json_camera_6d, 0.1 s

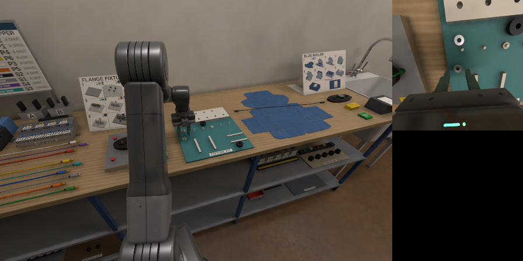R -63 16 886, 0 77 63, 96 -18 22, 37. Camera 627, 0 -77 -63
{"arm": {"position": [-0.063, 0.016, 0.886], "rotation": [-0.288, -0.607, 0.740, 0.958, -0.181, 0.223], "gripper": 0.037}}

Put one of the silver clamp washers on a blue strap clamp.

{"arm": {"position": [-0.063, 0.029, 0.896], "rotation": [-0.288, -0.607, 0.741, 0.958, -0.181, 0.224], "gripper": 0.037}}
